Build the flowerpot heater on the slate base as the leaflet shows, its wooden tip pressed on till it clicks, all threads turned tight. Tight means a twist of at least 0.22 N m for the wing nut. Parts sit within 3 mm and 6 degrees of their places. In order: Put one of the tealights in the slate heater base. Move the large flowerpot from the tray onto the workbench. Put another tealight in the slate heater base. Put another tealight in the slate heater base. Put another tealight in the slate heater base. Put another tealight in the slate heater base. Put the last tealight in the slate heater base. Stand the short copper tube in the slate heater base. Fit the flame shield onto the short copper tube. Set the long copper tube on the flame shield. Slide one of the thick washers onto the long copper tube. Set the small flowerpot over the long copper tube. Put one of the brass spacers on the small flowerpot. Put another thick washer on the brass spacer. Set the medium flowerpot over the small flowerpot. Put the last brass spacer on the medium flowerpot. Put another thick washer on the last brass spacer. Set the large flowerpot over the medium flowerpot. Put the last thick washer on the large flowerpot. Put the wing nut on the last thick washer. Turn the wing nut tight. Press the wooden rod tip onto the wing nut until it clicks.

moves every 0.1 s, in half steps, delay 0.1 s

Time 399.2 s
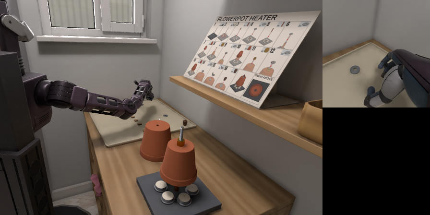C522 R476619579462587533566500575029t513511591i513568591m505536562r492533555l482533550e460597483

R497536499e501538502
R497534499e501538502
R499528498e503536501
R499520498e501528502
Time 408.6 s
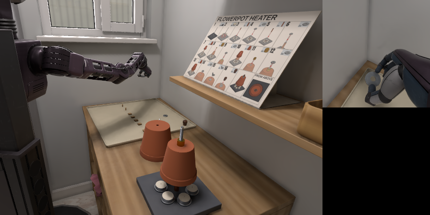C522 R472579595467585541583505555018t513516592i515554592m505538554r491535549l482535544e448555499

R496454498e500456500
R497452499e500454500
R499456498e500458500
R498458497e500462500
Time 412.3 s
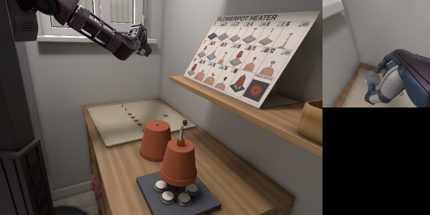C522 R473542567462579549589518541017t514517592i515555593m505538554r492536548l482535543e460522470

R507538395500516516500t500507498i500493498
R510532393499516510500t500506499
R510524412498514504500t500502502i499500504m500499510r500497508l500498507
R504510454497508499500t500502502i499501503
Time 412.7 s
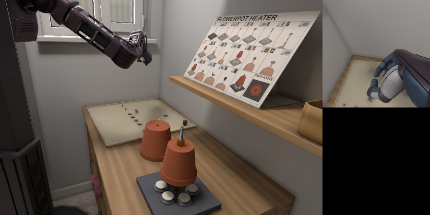C522 R475550546460574554591527531000t514526588i517541588m505538553r492536547l482535543e465526448

R499502489t500503502m500500507
Rt500505501
Rt500502500i499504500
R495510503499504498500t500488500i498518500
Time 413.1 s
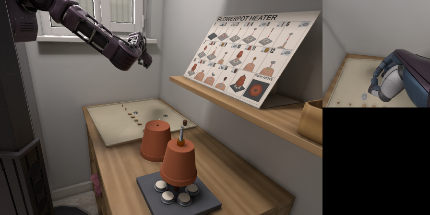C522 R476551540462575554592527528000t514530591i516543591m505536562r492533555l482533550e466526442

R491526508499510494500t499481501i497524500
R484546516497516490500
R481562523493522488500t499491500
R481558523493520488500
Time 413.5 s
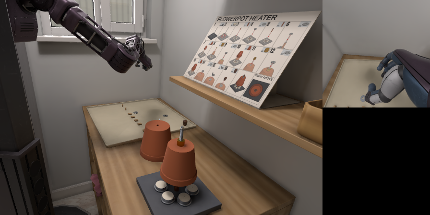C522 R475557541468577556595524521024t513515592i513565591m505537562r492533555l482533550e462530445

R483546519494516490500t499499499
R490526510498510492500
R495510503t500500499
hold
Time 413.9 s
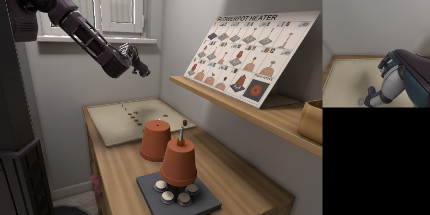C522 R472567546481581555598517509028t512512591i513567591m505537562r492533555l482533550e455536451

hold
R497500499
R497508499e506506499
R497524499e506520499
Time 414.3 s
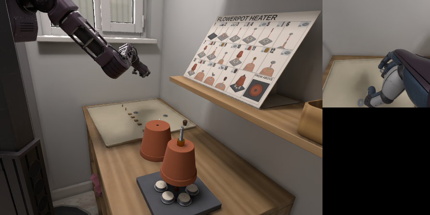C522 R472567546481581556598517509028t513512590i513567591m505537562r492533555l482533550e455536451

R497538499e502536499
R497548499e497544499
R498550501e497546499
R498550501e497546499
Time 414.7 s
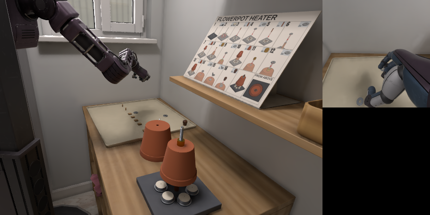C522 R472575545481581556598517509028t513512590i513567591m505537562r492533555l482533550e455543451

R497544499e500542500
R499540498e502540499
R499536498e502540499
R499538498e500542500
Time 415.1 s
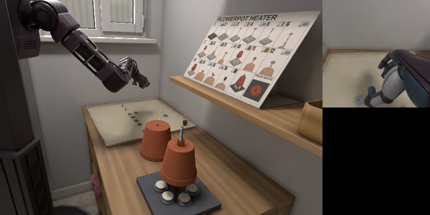C522 R472585546481581556598517509028t513512590i513567591m505537562r492533555l482533550e455552451

R497538499e500540500
R497538499e503540501
R498536501e503540501
R498528501e505536502
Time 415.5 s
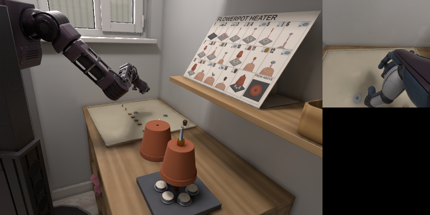C522 R472593545481581556598517509028t513512590i513567591m505537562r492533555l482533550e455561451

Re503520501
R497502499
hold
hold
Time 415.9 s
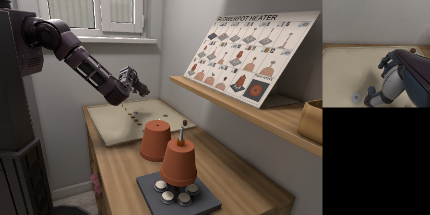C522 R472596546481581556598517509028t513512590i513567591m505537562r492533555l482533550e455566451

hold
R494516501498502497500
R486534503496504493500
R479558507495508487500
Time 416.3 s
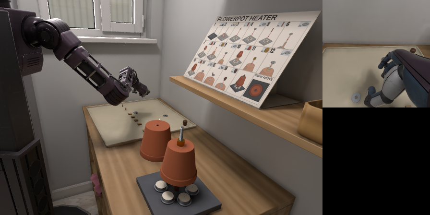C522 R472598546482581555598516508028t513512590i513567591m505537562r492533555l482533550e455566451

R475572509493510483500
R470580508493510483500
R470576508494508485500e458524524
R477562504496506489500
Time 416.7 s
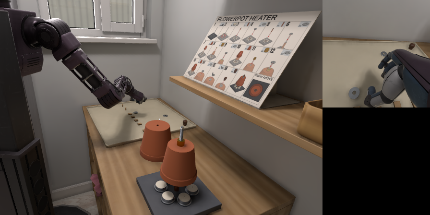C522 R467612547494585552600506502028t513512590i513567591m505537562r492533555l482533550e446572455

R485540502498502492500
R491520500
R495506498499500498500
hold
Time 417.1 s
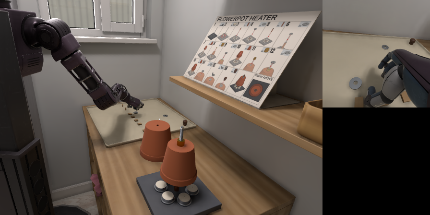C522 R464621548500586550600500500028t513512590i513567591m505537562r492533555l482533550e441575458

hold
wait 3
R498500501
hold
hold
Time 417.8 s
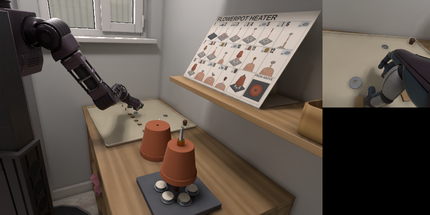C522 R464622548500587550600500500028t513512590i513567591m505537562r492533555l482533550e440575458

hold
R498510517
R500524537
R501536550500502500500
R502540552
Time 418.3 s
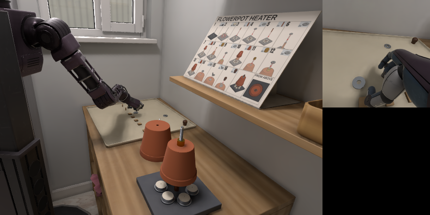C522 R464624551500587550600500500028t513512590i513567591m505537562r492533555l482533550e438574463

R499538535
R499532514
R498520501
hold
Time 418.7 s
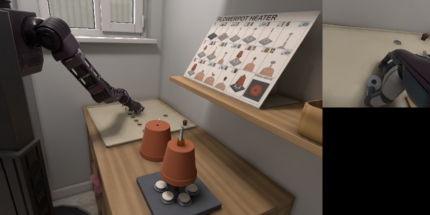C522 R464633559500587550600500499028t513512590i513567591m505537562r492533555l482533550e433572473

hold
hold
R499504498t501504500i501495500
R499508498502500499500
Ri500495500
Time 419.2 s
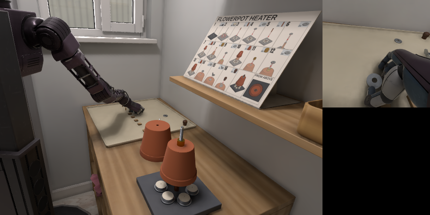C522 R464634559500587550600500499027t513512590i513566591m505537562r492533555l482533550e432572474

R497502499t500503500i500495500
hold
Ri501496500
Rt499497500i500495500
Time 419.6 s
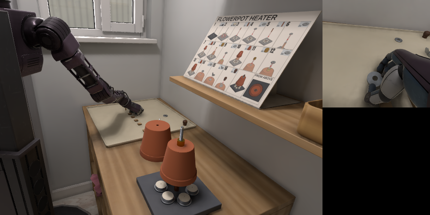C522 R464635559500586550600500499019t514516590i514560591m505537562r492533555l482533550e432572474

Rt499496500
Ri500496500
Ri500495500
hold
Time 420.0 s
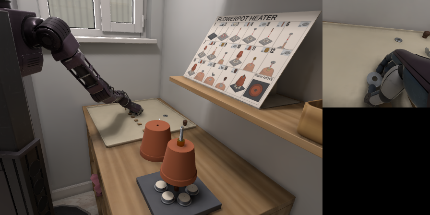C522 R464635559500586550600500499019t514514590i515555591m505537562r492533555l482533550e432572474

hold
Rt499502500i500498499
Rt500504500m500500498r500501498l501500498
Ri501497499m500500497r500500498
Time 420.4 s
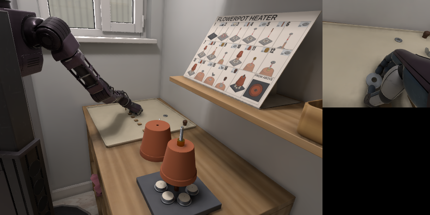C522 R464635559500586550600500499018t514514590i515552592m505537562r492533555l482533550e432572474

Rt500505499i501495498r500500497
Ri501493497m500500497l500500498
R500490500t499505498r500500498
R499474498t498505498i501491496m500500497r500500498l500500498
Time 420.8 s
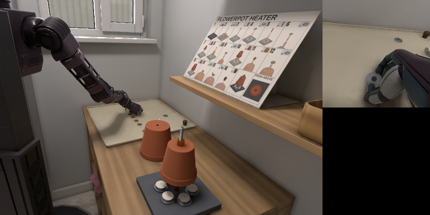C522 R464635559500586550600500499017t515516591i515554592m505537558r492534552l482533547e432572474

R502460487t498506498r500500498l500501498
R508458466500502500500t498502498i501493497m500500497r500500498
R517464440500506500500r500501498l500501498e539508434
R521472419500508500500t499503497i502492496m500501498
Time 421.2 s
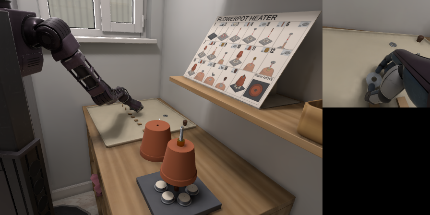C522 R466627554501586550600500498016t514517592i514554592m505537555r492533550l482534545e435574468

R526478407500510500500r500501499
R525482403500510500500t500505498i502491496m500501499r500501499l500501499
R525482403500510500500t500506497i501490495e532494411
R526482405500510500500i501489495r500501499e533486412
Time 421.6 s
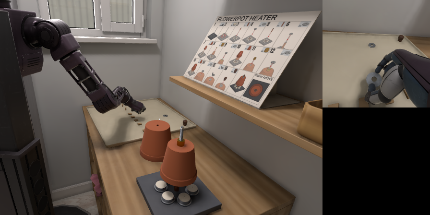C522 R471623535504586550600500491017t514517592i515554593m505538553r492535548l482535544e443575450

R528482404500510500500t499506497e530482414
R528482404499512498500e525478414
R526482405499510498500
R526484412500510500500
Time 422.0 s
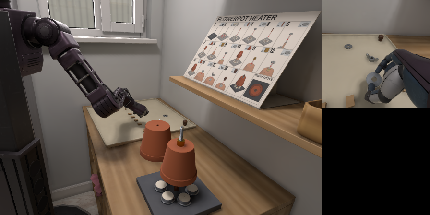C522 R478619515509586549599500483016t515517592i514554593m505538553r492536548l482535543e449572432

R520486426500508500500
R515490445500506500500
R509494467e508484473
R504498486499502498500t498503497i501492496m500500499r499501499e506490490
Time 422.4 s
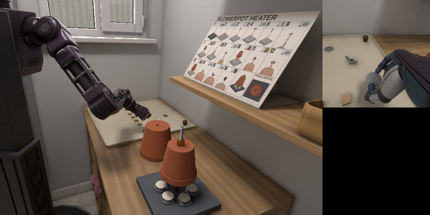C522 R482616500511586549598500478016t515517592i514554593m505538553r492536548l482535543e451567418

Rt498501497i501494497
Rm500499501r500500501
Rt499501498i501493497
Rl501499501
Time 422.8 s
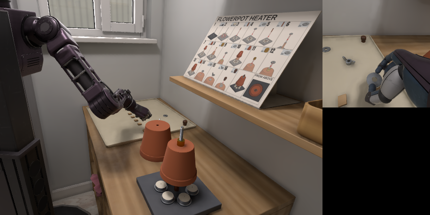C522 R482616499512586549598500478017t513516591i514554593m505537553r491536548l482535543e452565417

hold
R498496501
R498486501e502488499
R498472501e500472500
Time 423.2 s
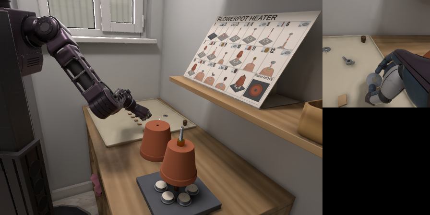C522 R482616499511586549597500478017t513516591i515553593m505537554r492536548l482534544e452565417

R498460501e500458500
R497450499e502454499
R497446499e503454498
R498450501e502456499
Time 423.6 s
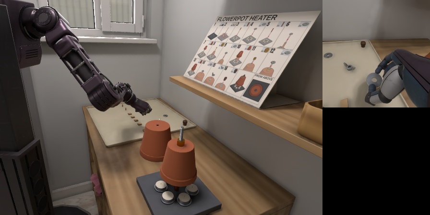C522 R482606499512586549598500478017t513516591i515553593m505537554r492536548l482534544e452558416

R498454501e501456502
R498456501e500456500
R498458501e500456500
R498456501e500456500
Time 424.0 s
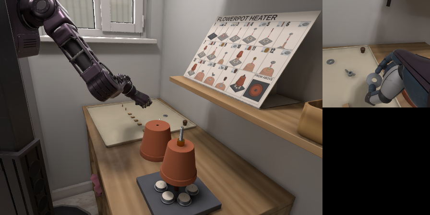C522 R482597499512586549598500478017t513516591i515553593m505537554r492536548l482534544e452549416

R497456502e500456500
R497456502e500456500
R498456501e500456500
R498456501e500456500
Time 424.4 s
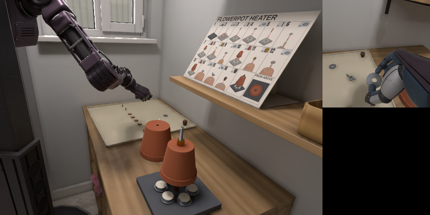C522 R482588499511586549598500478017t513516591i515553593m505537554r492536548l482534544e452539416

R498464501e498458501
R498478501e498468501
Re498484501
hold
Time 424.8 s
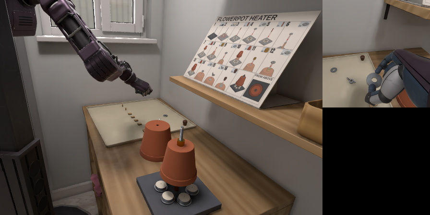C522 R482581499511586549598500478017t513516591i515553593m505537554r492536548l482534544e452531417

hold
hold
hold
R502494483500504500500
R510492460500510500500
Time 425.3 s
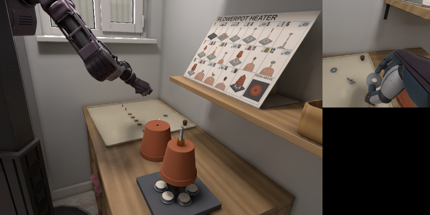C522 R483581499512586549597500478017t513516591i515553593m505537554r492536548l482534544e452531417

R515490434500516500500e497480451
R521486415500520500500e493474439
R525484403500522500500t501503498m500500501e487470432
R526486400500524500500t501504498e482468432
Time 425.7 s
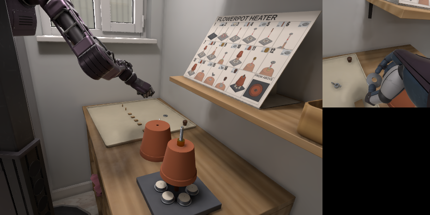C522 R487579484517586547594500466017t513516591i515553593m505537554r492536548l482534544e451527407

R525486398500524500500i501492496m500501499r500500499l500501499e479466434
R524486401500524500500t500505498
R523486399500524500500t499506498i502490495e448488440
R523484399502522499500t499507497i502489494e422506448
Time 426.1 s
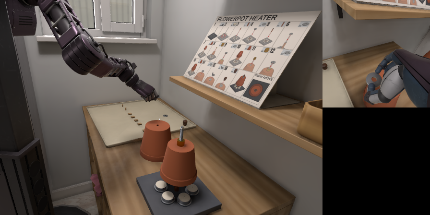C522 R493576462524586544587501451017t515517592i514554593m505538553r492536548l482535543e446520393

R522484398499522498500e411516456
R521484399499522498500e413518469
R519486400499520498500e421514478
R520486397499520498500e441498476
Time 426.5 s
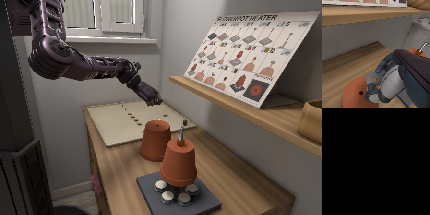C522 R498573440531586540578501438016t515517592i514554593m505538553r492536548l482535543e429522383

R518486398499520498500e465478471
R518484398500522500500t498504496i502490495r500501499e478468469
R518484398500522500500t498501497i501493497e483466470
R519484400500520500500i501494497e486468476
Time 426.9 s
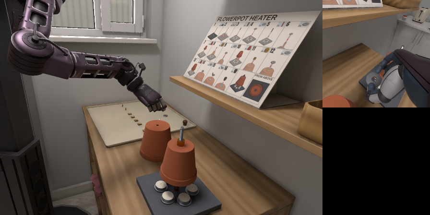C522 R502570418536586535568501427016t515517592i514554593m505538553r492536547l482535543e420519377

R520484397499520498500i501493497m500499501r500499501e481480483
R519484400499520498500l500499501e476504498
R518484402499520498500i501494497e473522509
R516484410499518498500e479530516
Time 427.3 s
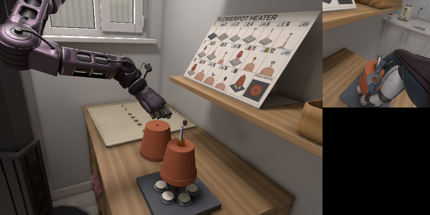C522 R507567395541586530557501418017t514516591i514554593m505537554r492535548l482535543e415515374

R512488429498516501500t499503498i501493496e489526518
R507494452498512501500t500504498i502492496m500501499l500501499
R503496477t499503498r499501499
R500496496499502498500t499502498i501493497
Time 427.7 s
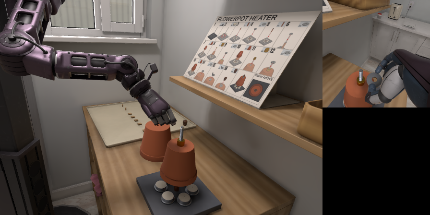C522 R510565381543586526549501413017t514516591i515554592m505538554r492535548l482535543e412519376

Ri500494497
R498498504m500499501r500500501l501499501
Rt500502499
Rr500499501
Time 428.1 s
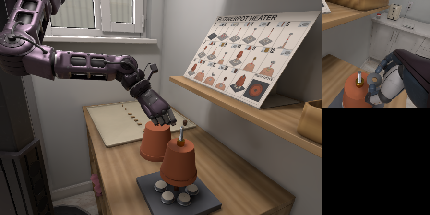C522 R510565381544586525548501413017t513516591i514554592m505537554r491536548l482535543e412519376

hold
R498498505
hold
hold
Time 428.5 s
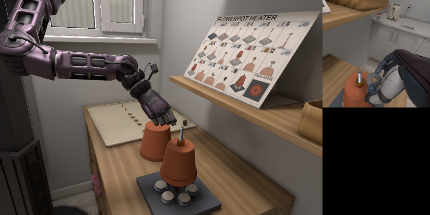C522 R510565381544586525548501413017t514516591i515553592m505537554r491535549l482534544e412519376

hold
R512500505
R526500506
R540500510
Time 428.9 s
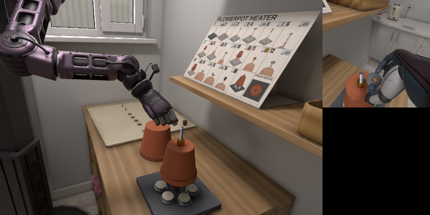C522 R512565382544586525549501413017t514516591i515553592m505537554r491535549l482534544e414519377

R547500510
R537506509
R519512505
R504510502
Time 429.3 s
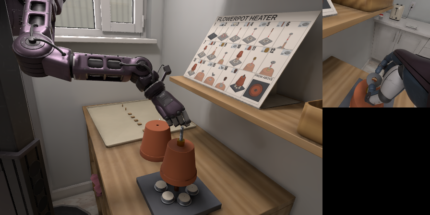C522 R520566383544586525548501413017t514516591i515553592m505537554r491535549l482534544e422520379

hold
hold
hold
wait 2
R497502502498498501500
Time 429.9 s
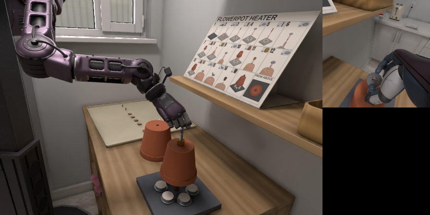C522 R520567383544586525548501413017t514516591i515553592m505537554r491535549l482534544e423521380

R497506502
R498510501
R499510503
R499510503
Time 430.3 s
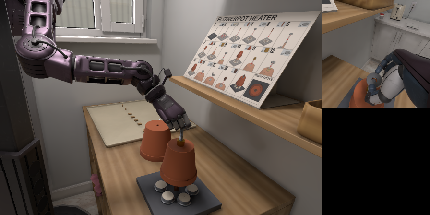C522 R520569383543587525549501413017t514516591i515553592m505537554r491535549l482534544e423521380

R498510504
R497510502
R497510502
R498508501
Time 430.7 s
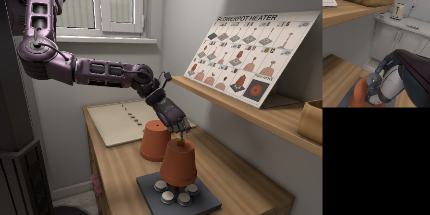C522 R520571383543587525549500413017t514516591i515553592m505537554r491535549l482534544e423522381

R499504503
hold
hold
R497498502
